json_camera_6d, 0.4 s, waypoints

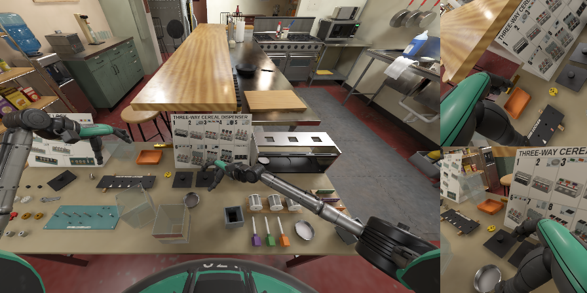R -56 137 627, -68 64 37, -34 -71 61, 81, tips 15 -1 125, 24 95 126, 7 95 125, -10 40 66, -21 39 59. L -387 14 540, -1 70 72, -43 64 -63, 96, tips 15 12 123, 21 -106 124, 4 -106 125, -13 -107 122, -28 -104 102. Base. Head 0 45. Camera 1484, 0 -70 -71
{"right": {"position": [-0.056, 0.137, 0.627], "rotation": [-0.653, -0.290, -0.699, -0.342, -0.711, 0.614], "gripper": 0.081, "thumb": [0.015, -0.001, 0.125], "index": [0.024, 0.095, 0.126], "middle": [0.007, 0.095, 0.125], "ring": [-0.010, 0.040, 0.066], "little": [-0.021, 0.039, 0.059]}, "left": {"position": [-0.387, 0.014, 0.540], "rotation": [0.901, 0.316, -0.297, -0.434, 0.642, -0.632], "gripper": 0.096, "thumb": [0.015, 0.012, 0.123], "index": [0.021, -0.106, 0.124], "middle": [0.004, -0.106, 0.125], "ring": [-0.013, -0.107, 0.122], "little": [-0.028, -0.104, 0.102]}, "base": [0.000, 0.000, 0.000], "head": [-0.001, 0.784]}

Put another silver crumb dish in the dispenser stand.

{"right": {"position": [-0.132, 0.228, 0.671], "rotation": [-0.537, -0.180, -0.824, -0.580, -0.631, 0.515], "gripper": 0.082, "thumb": [0.015, -0.002, 0.125], "index": [0.023, 0.095, 0.126], "middle": [0.007, 0.095, 0.125], "ring": [-0.010, 0.040, 0.065], "little": [-0.021, 0.039, 0.059]}, "left": {"position": [-0.387, 0.014, 0.540], "rotation": [0.901, 0.315, -0.298, -0.434, 0.642, -0.632], "gripper": 0.096, "thumb": [0.015, 0.012, 0.123], "index": [0.021, -0.106, 0.124], "middle": [0.004, -0.106, 0.125], "ring": [-0.013, -0.107, 0.122], "little": [-0.028, -0.104, 0.102]}, "base": [0.000, 0.000, 0.000], "head": [-0.002, 0.783]}
